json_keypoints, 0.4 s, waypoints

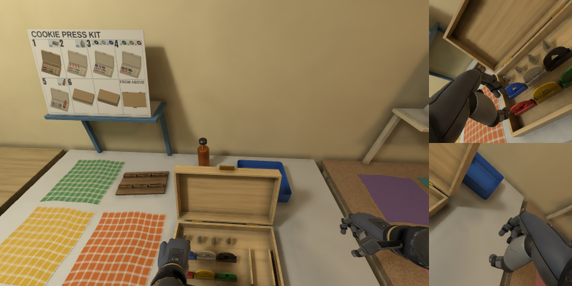R 382 -371 152, -1 0 -100, 100 0 -1, 27, tips 15 18 124, 15 76 125, 6 44 75, -10 40 66, -22 39 59. L 333 106 101, 9 19 -98, -100 2 -9, 27, tips 15 -26 124, 24 -67 125, 7 -68 125, -10 -41 66, -22 -39 60. Base. Head 1 38. Camera 136 2 689, 79 2 -62, 3 -100 0
{"right": {"points": [383.1, -371.2, 272.0, 359.0, -370.8, 152.1, 405.8, -370.8, 151.9], "thumb": [14.7, 18.1, 124.2], "index": [15.1, 75.9, 125.2], "middle": [5.7, 43.9, 74.9], "ring": [-10.0, 40.2, 65.7], "little": [-21.7, 39.3, 59.1]}, "left": {"points": [321.5, 82.7, 217.8, 309.7, 106.1, 98.4, 356.0, 105.3, 102.7], "thumb": [14.6, -26.2, 124.0], "index": [23.6, -67.4, 125.1], "middle": [6.6, -68.0, 124.7], "ring": [-10.1, -40.5, 65.9], "little": [-21.6, -39.3, 59.5]}, "base": [0.0, 0.0, 0.000], "head": [0.026, 0.667]}

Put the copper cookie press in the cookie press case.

{"right": {"points": [383.0, -371.2, 272.0, 359.0, -370.9, 152.1, 405.6, -370.9, 151.8], "thumb": [14.7, 18.1, 124.3], "index": [15.0, 74.9, 125.1], "middle": [5.6, 43.9, 74.9], "ring": [-10.0, 40.3, 65.9], "little": [-21.4, 39.2, 59.2]}, "left": {"points": [321.6, 82.8, 217.8, 297.5, 106.6, 97.3, 368.3, 105.3, 103.9], "thumb": [14.6, -8.5, 126.1], "index": [23.1, -86.3, 127.7], "middle": [6.1, -81.6, 127.3], "ring": [-10.6, -41.5, 83.4], "little": [-20.1, -37.7, 68.0]}}
